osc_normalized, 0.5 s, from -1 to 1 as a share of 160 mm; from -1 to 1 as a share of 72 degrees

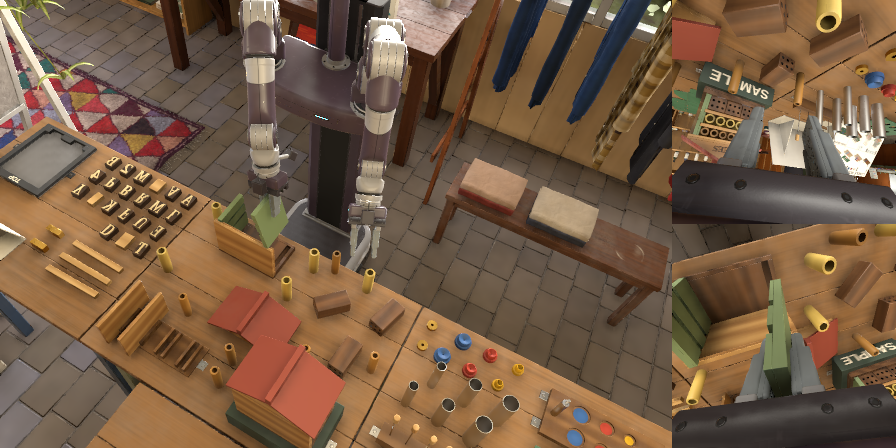R 477 108 245, 17 18 -97, 3 98 18, 18. L 457 379 227, 63 30 -71, -43 90 0, 44. Base. Camera 1193 628 1352, -55 -25 -80, -49 87 6

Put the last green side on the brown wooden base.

[-0.003, 0.066, -0.018, -0.074, 0.005, 0.009, 0.81, 0.000, 0.000, 0.000, 0.000, 0.000, 0.000, 0.07, 0.000, 0.000, 0.000]
